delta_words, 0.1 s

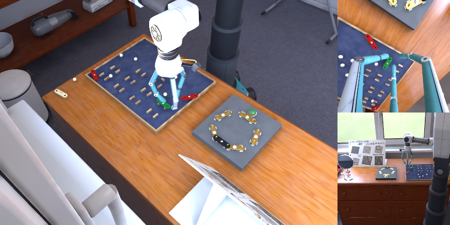R -14 768 672, 1 100 0, -70 1 -71, 34, tips 0 -24 199, 20 12 199, -20 12 199. Base. Camera 837, -2 78 63, 100 3 0

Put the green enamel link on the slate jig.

R left 30 down 14 away 28 tipaway 0 open 1t500499500i500500500m500500500 B500500500
